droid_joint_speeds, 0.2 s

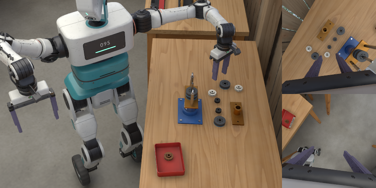R joints -31 138 40 66 127 -104 10, 472 -407 1193, 0 0 -100, 0 -100 0, 128. L joints 96 81 -82 98 -87 104 31, 400 477 996, 0 0 -100, 23 -97 0, 58. Torso joints 346. Camera 1532 -491 2301, -64 31 -70, 45 89 -2

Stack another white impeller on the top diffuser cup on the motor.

[0.00, 0.00, 0.00, 0.00, 0.00, 0.00, 0.00, 0.00, -0.27, 0.20, -0.08, -0.45, -0.18, -0.33, -0.68, 0.55, 0.000]
